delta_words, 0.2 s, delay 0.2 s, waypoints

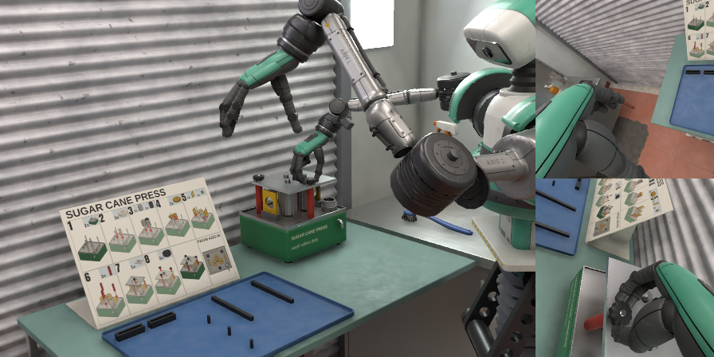R 101 510 1842, 0 100 0, -95 0 -31, 27, tips 11 24 124, 24 65 125, 5 66 125, -10 43 56, -22 42 50. L -17 213 1112, 0 100 0, 100 0 -7, 96, tips 15 12 123, 21 -106 124, 4 -106 125, -13 -107 122, -28 -104 102. Base. Camera 739, -1 26 96, 100 4 0

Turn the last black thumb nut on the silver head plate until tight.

R up 50 tipaway 0 open 11t502496500i499506500m500506500r500499503l501499501 L right 0 tipaway 0 B500500500
